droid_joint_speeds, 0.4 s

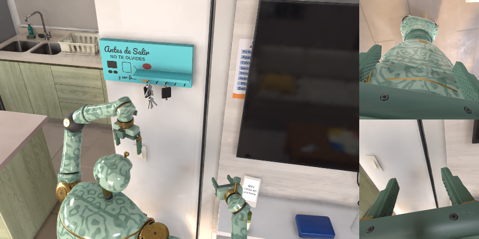R joints 110 97 -89 120 -51 37 -51, 472 -325 359, 70 69 -18, 71 -71 -1, 66. L joints 159 17 -89 83 -89 146 -159, 280 55 522, 0 0 -100, 0 -100 0, 110. Torso joints 325. Camera -525 -694 1404, 71 43 -56, 52 -85 1

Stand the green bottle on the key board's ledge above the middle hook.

[0.22, 0.29, -0.69, -0.37, 0.71, 0.29, -1.32, 0.40, 0.01, 0.00, -0.02, 0.00, 0.02, -0.01, 0.00, 0.00, 0.000]
